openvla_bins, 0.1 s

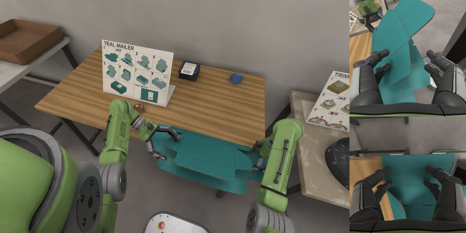R 384 197 759, 0 60 80, -31 76 -57, 74, tips 18 -45 147, 18 45 147, -18 46 147, -18 -46 147. L -22 131 692, 77 63 12, -56 75 -35, 80, tips 18 48 147, 18 -48 147, -18 -47 146, -18 48 146. Base. Camera 1522, 0 -60 -80

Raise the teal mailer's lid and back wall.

128 128 128 128 128 128 142 128 128 128 128 128 128 128 128 128 128 128 128 127 128 128 128 128 128 161 128 128 128 128 128 128 128 128 128 128 128 128 128 128 128
